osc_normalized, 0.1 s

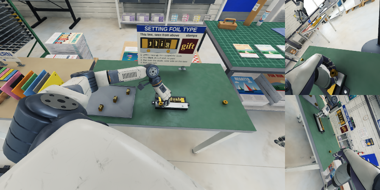R 469 -340 209, 41 -12 -91, 48 87 10, 96, tips 15 -12 123, 21 106 124, 4 106 125, -13 107 122, -28 104 102. L 477 181 47, 0 0 -100, 7 100 0, 18, tips 15 -30 124, 23 -63 125, 6 -63 126, -9 -40 61, -20 -39 55. Base. Head 37 54. Camera 109 44 649, 47 36 -81, 60 -80 0

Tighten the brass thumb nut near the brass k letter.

[0.000, 0.000, 0.000, 0.000, 0.000, 0.000, -1.00, 0.000, 0.000, 0.000, 0.000, 0.000, 0.000, 0.000, 0.000, 0.000, 0.000, 0.000, 0.000, 0.000, 0.000, 0.000, 0.000, 0.000, 0.000, -0.001, 0.000, -0.075, 0.93, 0.000, 0.000, 0.000, 0.000, 0.000, 0.000, 0.000, 0.000, 0.000, 0.000, 0.000, 0.000, 0.000, 0.000, 0.000, 0.000, 0.000, 0.000, 0.000, 0.000]
